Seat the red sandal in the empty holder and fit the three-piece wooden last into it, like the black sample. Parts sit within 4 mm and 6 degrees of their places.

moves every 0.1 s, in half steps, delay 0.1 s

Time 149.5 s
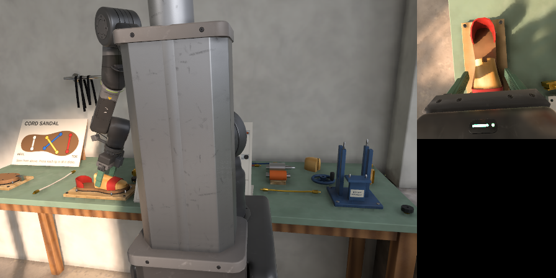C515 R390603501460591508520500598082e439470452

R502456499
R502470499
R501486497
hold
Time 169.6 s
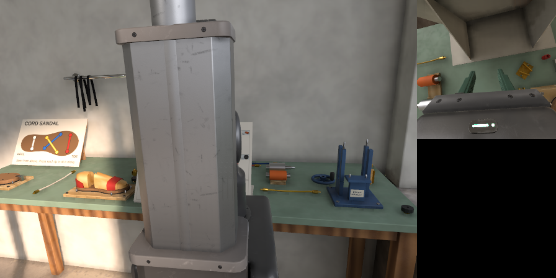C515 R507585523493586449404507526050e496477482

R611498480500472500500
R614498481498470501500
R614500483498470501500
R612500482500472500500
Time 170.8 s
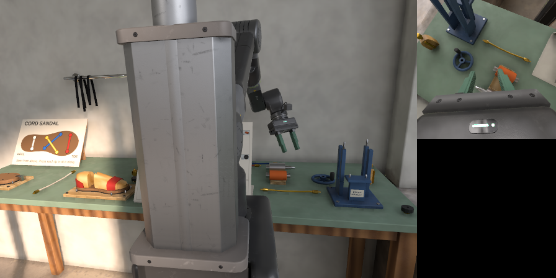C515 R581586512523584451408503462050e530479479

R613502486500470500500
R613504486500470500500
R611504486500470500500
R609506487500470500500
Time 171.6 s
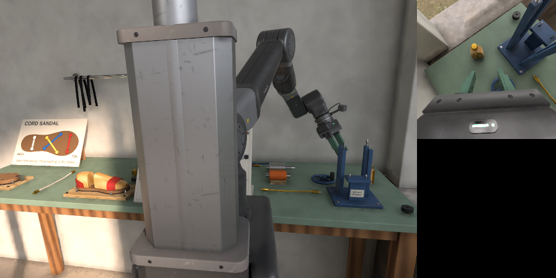C515 R629588506540584463432499426050e553488473

R528502497
R510498499502496499500
hold
hold
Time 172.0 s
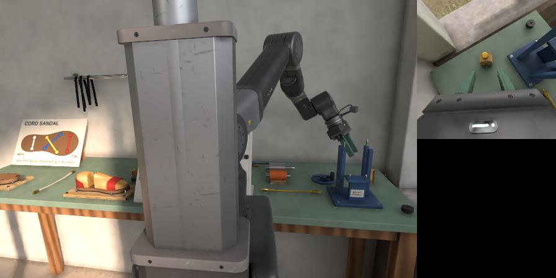C515 R637590505543584466438500421050e556490471

hold
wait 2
R496498499
hold
R496498499
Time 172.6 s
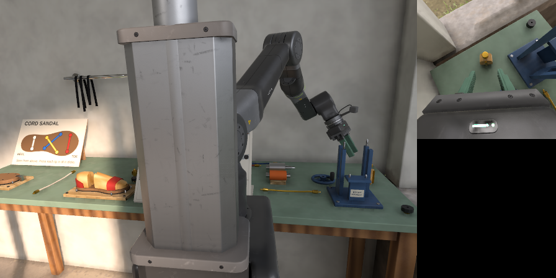C515 R637590505543584467438500421050e556490471

hold
hold
R509498489497494497500
R523498480496486495500
R535500472498480494500
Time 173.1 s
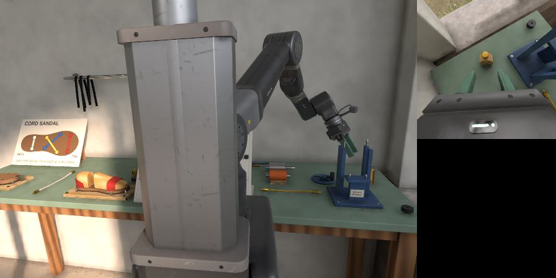C515 R637590504544583467440500420050e556490471

R542502467497478492500
R540508468496478493500
R532514475496480493500
R520526483496486495500
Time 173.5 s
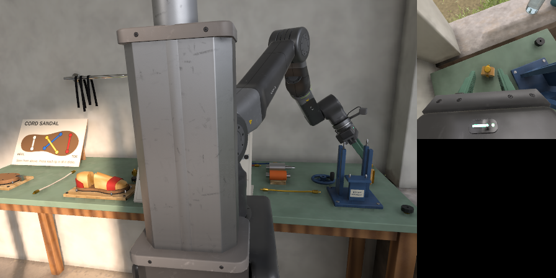C515 R646591498553580472453500412050e560488467

R508534491
R503534495499498498500
R499524498
R497514499
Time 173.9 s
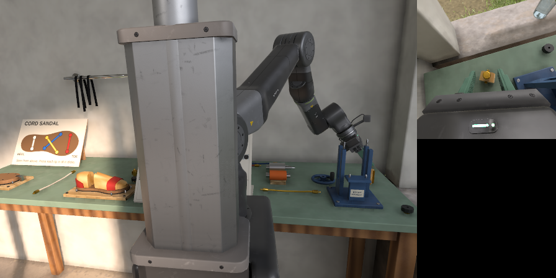C515 R649598496556578474459499409050e563492467

hold
hold
hold
hold
R497496499502500499460
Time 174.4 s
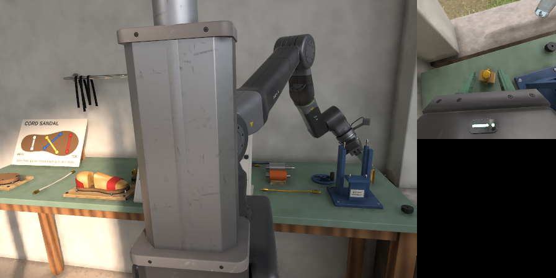C515 R649600496557578474459500409050e564493467

R497496499502500499460
R499498498500500500460
R499498498
hold
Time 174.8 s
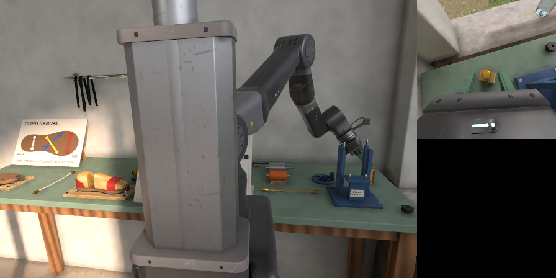C515 R649600496557578475459500409050e564493467

hold
hold
R497498499
R497498499500500500469
hold
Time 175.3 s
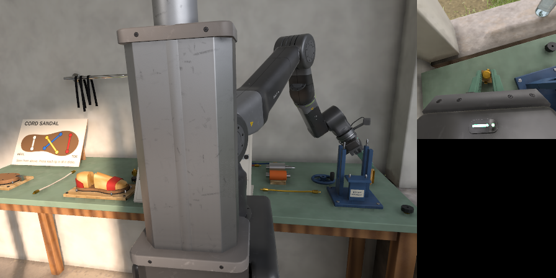C515 R649600496557578475459500409019e564493467

R497494499
R497476499
R497454499
R494438502
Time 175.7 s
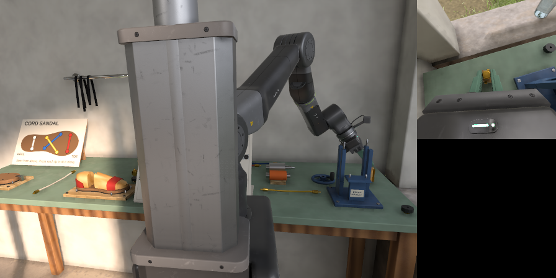C515 R649596496556578474459500409018e563492467

R489430510
R473426526499498498500
R459426543499496498500
R452428552499496498500
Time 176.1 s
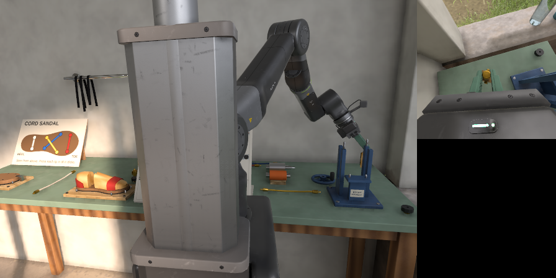C515 R645582500557578475460500408018e558483465

R449432555499496498500
R447436556497496499500
R447440556498496501500
R451446550500496500500
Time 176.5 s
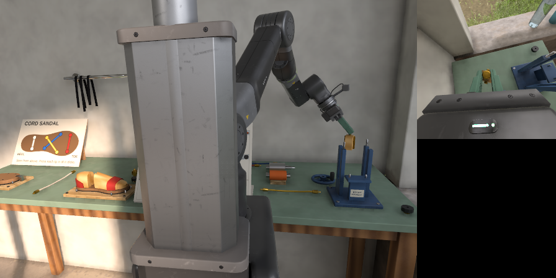C515 R634568513559577476463499407018e549477467

R457454542
R468464532499498498500
R479478520
R490488508
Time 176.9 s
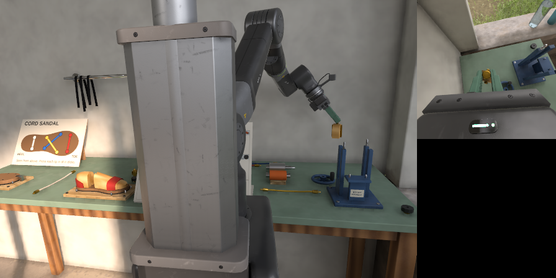C515 R627559521560577477465499406018e542474469

R494494502
hold
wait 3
R499498496
hold
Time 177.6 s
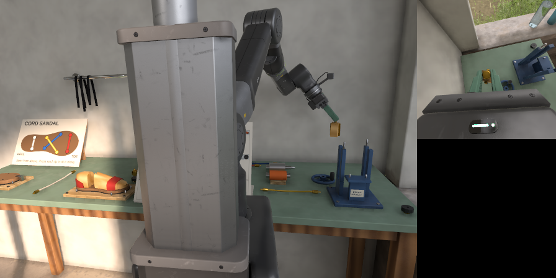C515 R626558522560577477465499406018e541474470

hold
hold
B500501500
B499505500
B499510500
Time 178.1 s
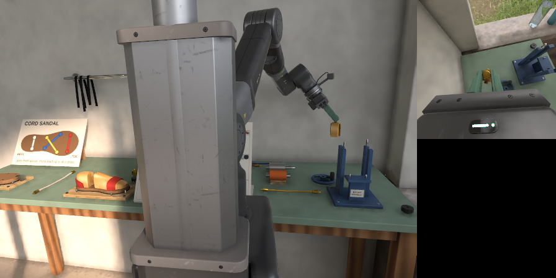C515 R626558522559577477465499406018e541474469

R495496497 B499515500
B498520500
B497526500
B497530500
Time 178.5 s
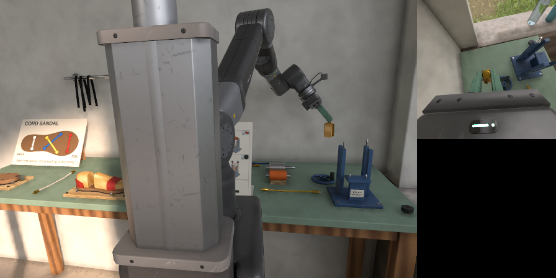C515 R618558522559577477465499406018e535474470

B497535500
B496539500
B495544500
B495548500
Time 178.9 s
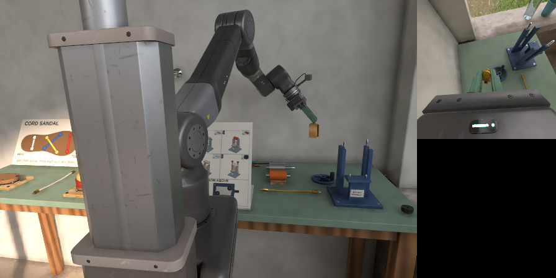C515 R602558523560577477465499406018e520474471

B495552500
B494555501
B494558501
B493562500
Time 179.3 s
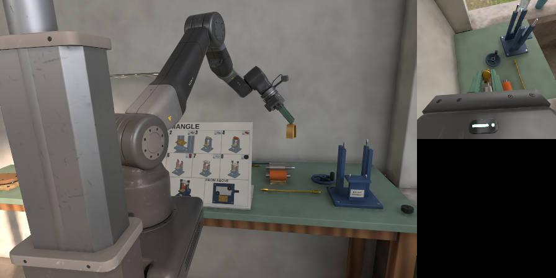C515 R579558525560577477465499406018e497474472

B493565500
B493567500
B493568500
B493570500
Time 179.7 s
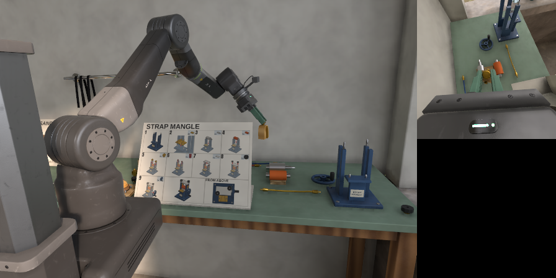C515 R550558526560577477465499406018e469474473

B493572501
B493573501
B492574500
B492574500
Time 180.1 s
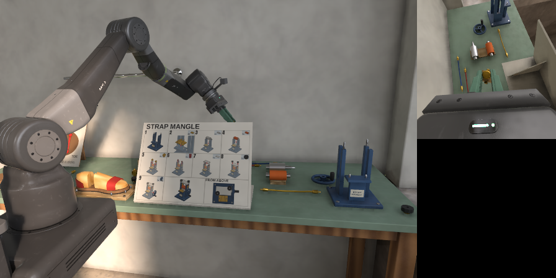C515 R518558528560577477465499406018e437474475

B492573500
B493573500
B493572500
B493571500
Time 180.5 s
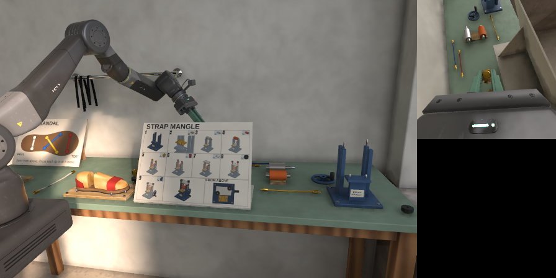C515 R485558530560577477465499406018e405474477

B493569500
B493568500
B493565501
B493562501
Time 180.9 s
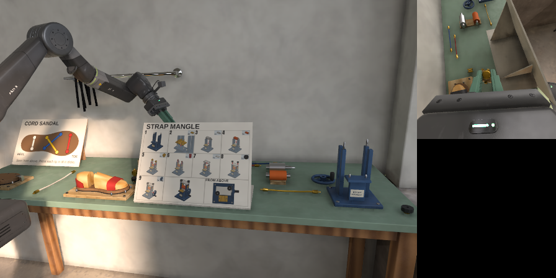C515 R455558532560577477465499406018e374474479

B494559500
B494557500
B494553500
B495549500
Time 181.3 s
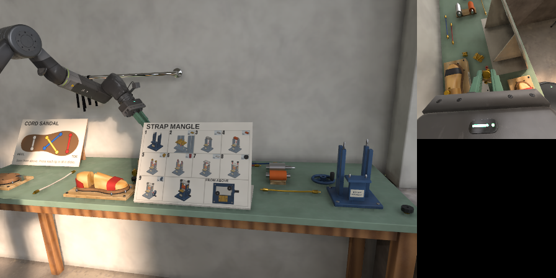C515 R429558533560577477466499406018e347474480

B496545500
B496541500
B496536500
B497531500
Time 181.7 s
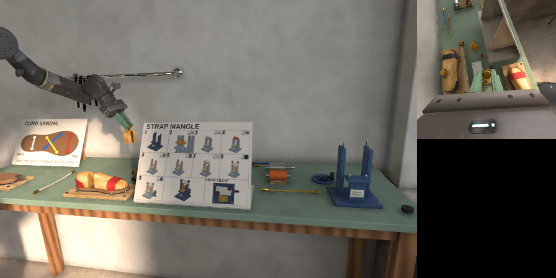C515 R409558534560577477466499406018e327474481

B497526500
B498522500
B498517500
B499511500
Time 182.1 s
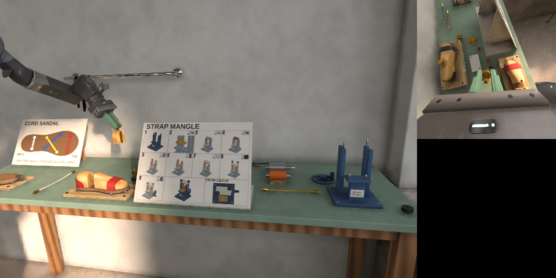C515 R398558535560577477466499406018e315474482

B499506500
hold
hold
hold
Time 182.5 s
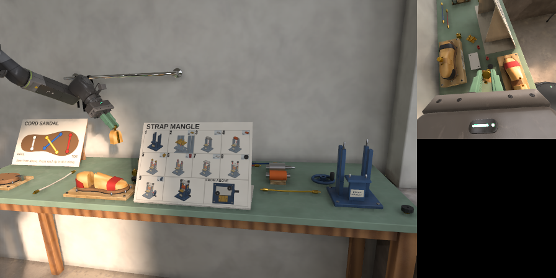C515 R396558535560577477466499406018e312474482

hold
hold
R488502489500496500500
R478508478499492498500
R470510466501490497500
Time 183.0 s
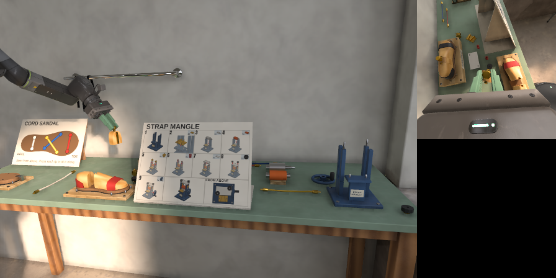C515 R395559534560577478467499405018e311473481

R461514458502486499500
R456518451500484500500
R453522448500482500500
R451522447500482500500
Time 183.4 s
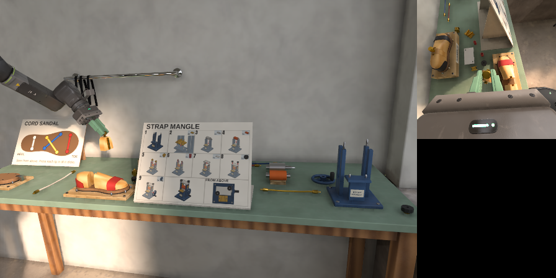C515 R387563524563576486478500402018e307464475

R448522444500482500500
R442524439501480502500
R441526437501478502500
R445522442499480503500
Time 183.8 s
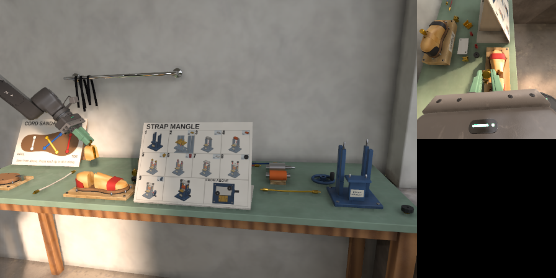C515 R375569512564577495493500400018e304456467

R449520449499482504500
R462514462499488504500
R477508474499492504500
R489502487
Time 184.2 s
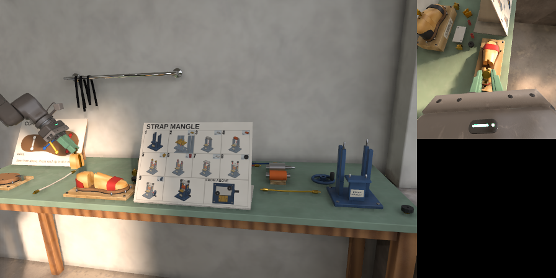C515 R366573502562578502505499400018e302451461

hold
R497498499
hold
hold
hold
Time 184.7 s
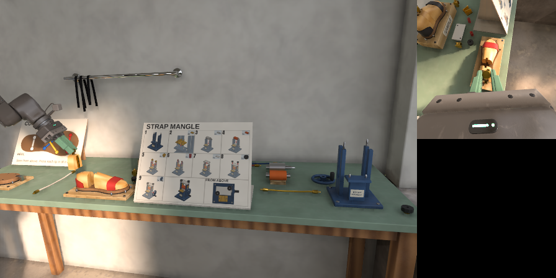C515 R365573502562579503506499400018e302450460

R519502500
R540506501501498497500
R554510503
R554510503
R545508502
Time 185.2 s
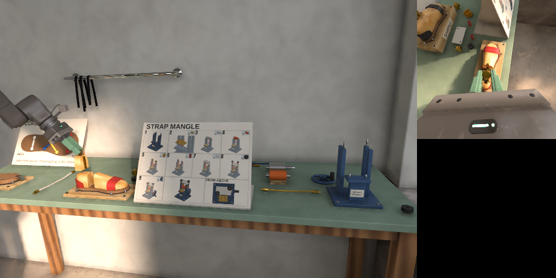C515 R373575502562578504507500400018e307453461

R532508500
R516512499
R504514499
R499514498
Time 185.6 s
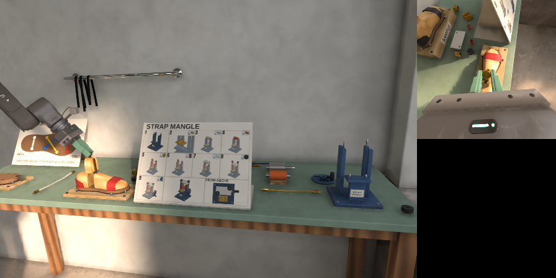C515 R380578503562578504507500400018e312456462

R497514499
R497508499
hold
hold
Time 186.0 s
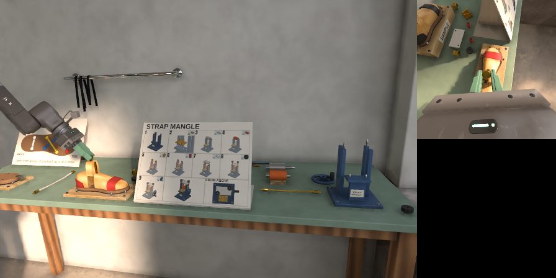C515 R381581503562578504506500400018e314458463

hold
R499512498
R499526498
R497532499
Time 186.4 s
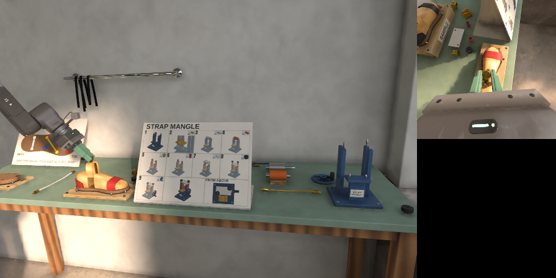C515 R381583503562578504506500400018e315459464

R497530499
R497530499
R499528498
R499522498
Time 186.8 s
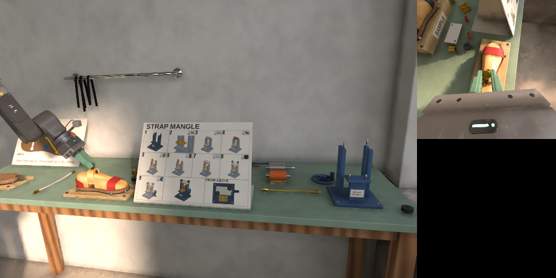C515 R381590503562578504506500400018e319463467

R497514499
R497506499
hold
hold
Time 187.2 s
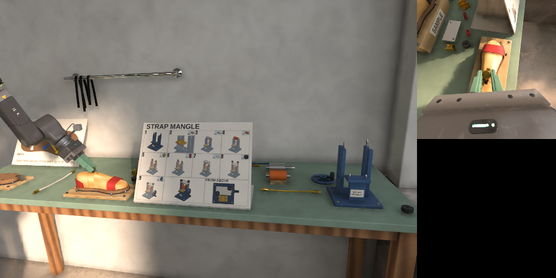C515 R381593503562578504506500400018e321466468

R499500496500500500529
hold
hold
R497500499
hold
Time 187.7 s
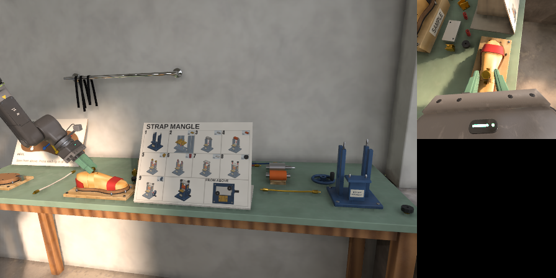C515 R381593503562578504506500400044e321466468

hold
R497484499
R497458497
R492436496
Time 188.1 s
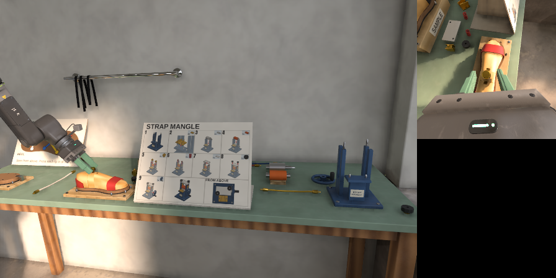C515 R381592503562578504507500400047e320465468

R482420497
R474414498
R467416496
R469430496
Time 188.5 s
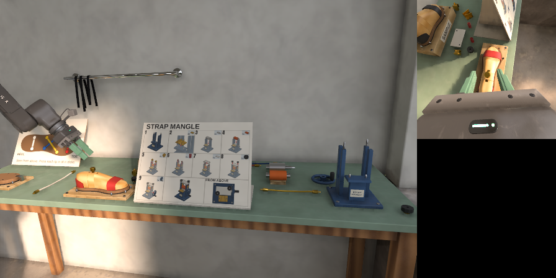C515 R378576503562578504507500400047e311455461

R478450497
R487470498
hold
hold
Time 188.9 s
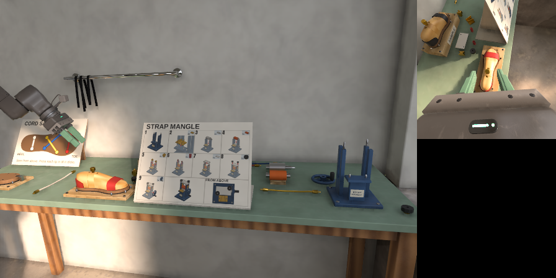C515 R373565502562578504507500400047e302448456

hold
hold
hold
hold
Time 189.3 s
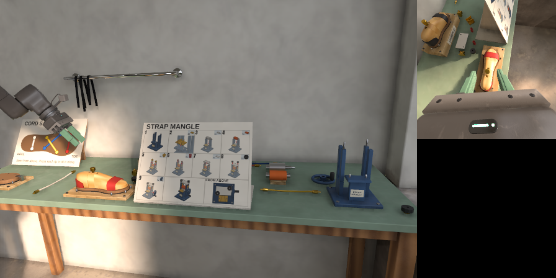C515 R373565502562578504506500400047e302448456

hold
hold
hold
hold
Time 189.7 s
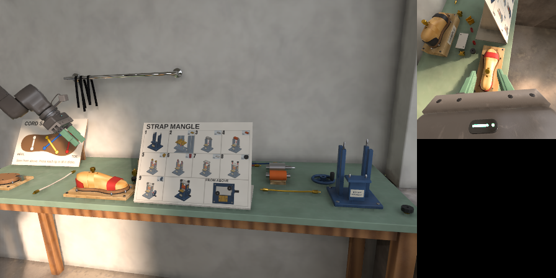C515 R373565502562578504506500400047e302448456

hold
hold
hold
hold
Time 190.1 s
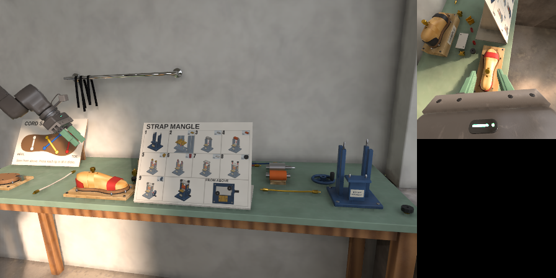C515 R373565502562578504506500400047e302448456

done
